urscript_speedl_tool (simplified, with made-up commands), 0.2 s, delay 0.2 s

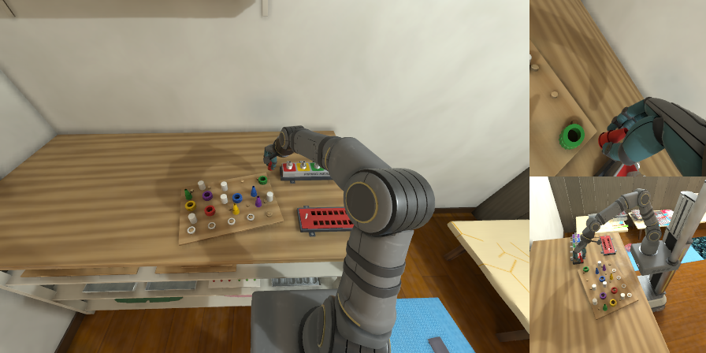R 24 501 549, 0 100 1, -40 -1 92, 13, tips 12 26 104, 21 52 105, 5 52 105. Base. Camera 584, 0 72 70, 100 0 0

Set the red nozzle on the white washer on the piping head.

speedl(in_tool([-0.096, -0.007, -0.008, -0.04, 0.04, -0.02]), a=5)
rq_move(255)
set_thumb([0.000, 0.000, 0.000])
set_index([0.000, 0.000, 0.000])
set_middle([0.000, 0.000, 0.000])
set_base([0.000, 0.000, 0.00])
